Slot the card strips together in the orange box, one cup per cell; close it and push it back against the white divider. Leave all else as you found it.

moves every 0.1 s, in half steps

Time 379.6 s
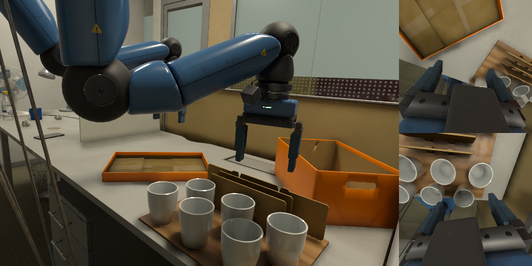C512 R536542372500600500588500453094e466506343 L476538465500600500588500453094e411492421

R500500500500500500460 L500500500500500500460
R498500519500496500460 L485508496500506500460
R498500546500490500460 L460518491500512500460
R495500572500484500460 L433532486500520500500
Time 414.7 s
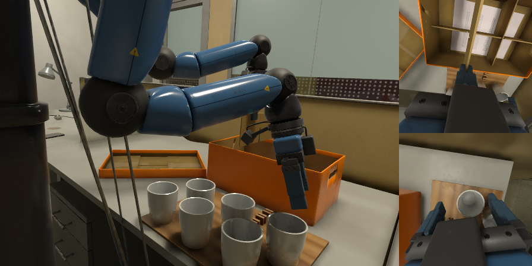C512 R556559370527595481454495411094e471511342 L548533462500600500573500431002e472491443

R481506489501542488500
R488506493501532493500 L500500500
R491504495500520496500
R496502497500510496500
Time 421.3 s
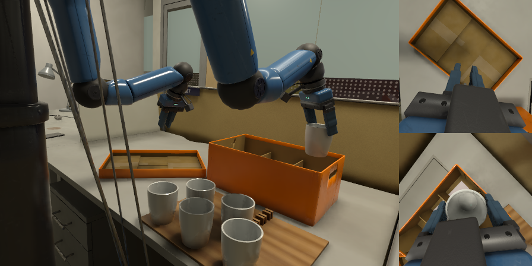C512 R600536445536593507522499402081e524503386 L465549501468589531576505565022e423514435

R532498551502482499500 L426494531512464503500
R517498525500490500500 L443496524510472502500
R505498506 L461496515507480501500
L478496506
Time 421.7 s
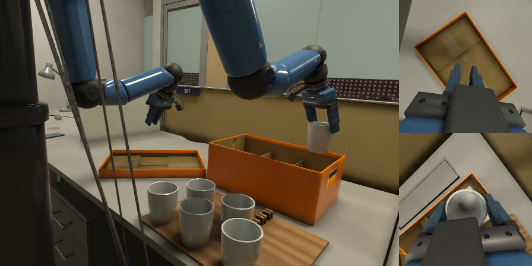C512 R605536453536593511530499405081e529499391 L452548506460587529560501580022e420514434

L494498501503498501500
hold
hold
R500528500
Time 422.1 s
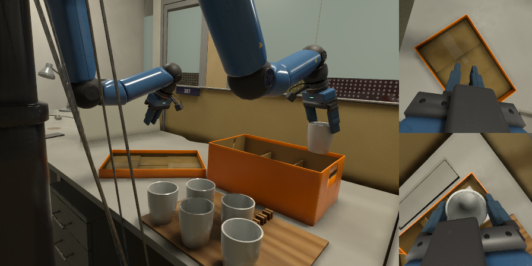C512 R605536452536593511530500405081e529499391 L452548506459586530559500581022e420514434

R500558500
R499582498502500499500
R499594498
R497602499
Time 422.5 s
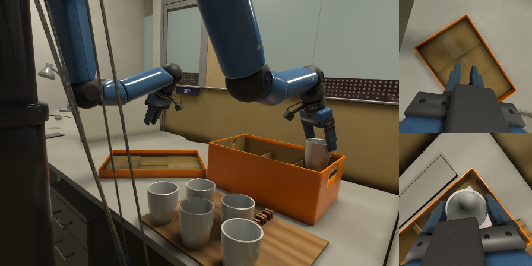C512 R605553452536593511530500405081e527500389 L452548506459586530559500581022e420514434

R498600501
R498586501
R500568500
R499546498
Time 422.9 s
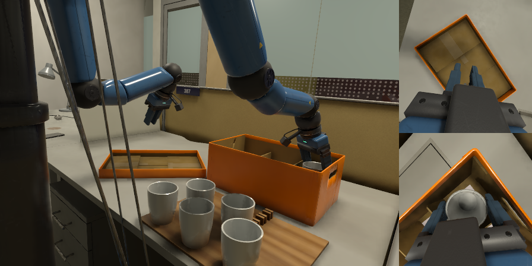C512 R605573453536593511530500405081e529498391 L452548506460587530559500581022e420514434

R497528499500500500510
R500510500500500500509
R500500500
hold
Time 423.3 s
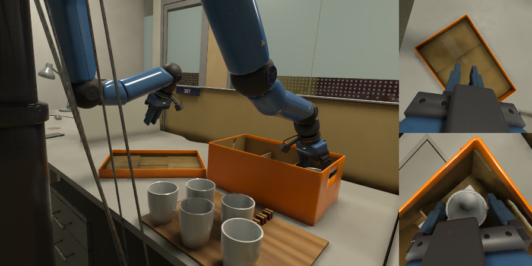C512 R605577452536593511530500405090e530497392 L452548506460586530559500581022e420514434

hold
hold
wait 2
R500470500
R499440498
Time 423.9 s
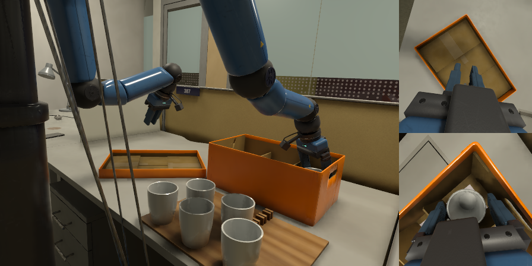C512 R605572452536593511530500405090e529498391 L452548506459586530559500581022e420514434

R497416499
R490408494499500503504
R468422476499498503500
R441448453497494504500
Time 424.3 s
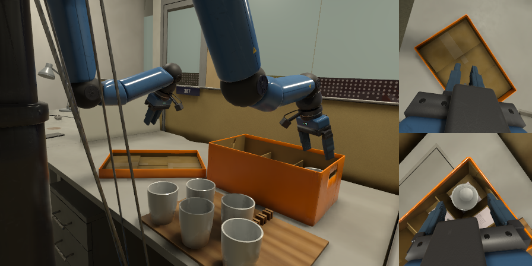C512 R600555448535593511531500405094e525502387 L452548506459587530559500581022e420514434

R425474441498492505500
R418490437498492505500
R417496434498492505500
R417498434496492506500
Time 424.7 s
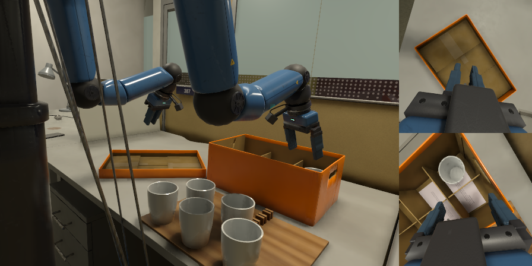C512 R583552434531594512537500407094e511511373 L452548506459586530559500581022e420514434

R415502435496492506500
R416506437496492506500
R416508437496492506500
R415510435498490505500
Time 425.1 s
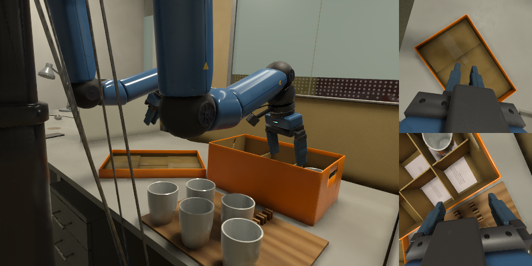C512 R564553420526596512543500410094e497514359 L452548506459587530559500581022e420514434

R417512434498492505500
R417512436498492505500
R417512436496492506500
R417512436496492506500
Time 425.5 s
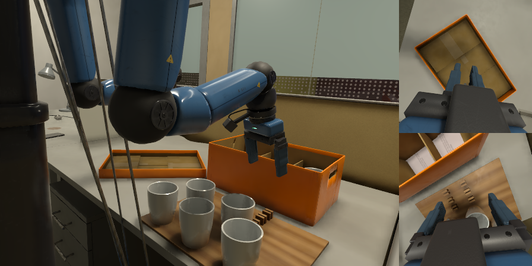C512 R546556405521597512549500413094e481513343 L452548506459586530559500581022e420514434

R418512437498492505500
R422514440497492504500
R439518452497494504500
R459518467499496503500
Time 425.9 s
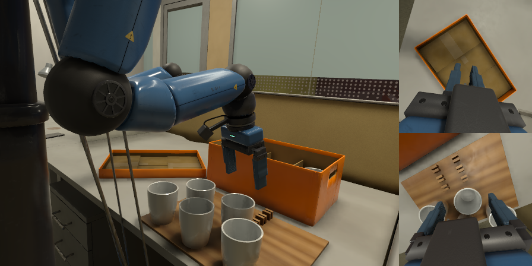C512 R531559393518598511553500415094e469507327 L452548506460587530559500581022e420514434

R480512485499498503500
hold
R501500502
hold
